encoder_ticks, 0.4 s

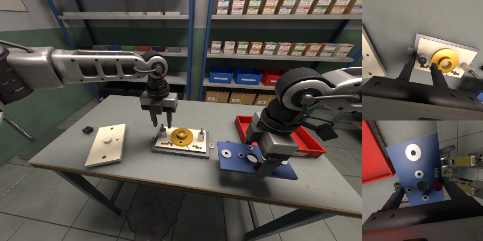R joints 120 57 -116 131 -78 79 -14, 328 -201 96, 0 0 -100, -99 12 0, 95. L joints 103 25 -101 91 -79 85 -122, 462 80 98, 0 0 -100, -11 -99 0, 43. Torso joints 367. Base. Head 1 40. Camera 125 2 400, 76 2 -64, 2 -100 0
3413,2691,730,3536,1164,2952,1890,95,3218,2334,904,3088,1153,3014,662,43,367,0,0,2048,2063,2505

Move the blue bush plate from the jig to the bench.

3336,2685,670,3543,1051,2878,1915,85,3215,2334,901,3093,1150,3009,663,43,367,0,0,2048,2063,2505
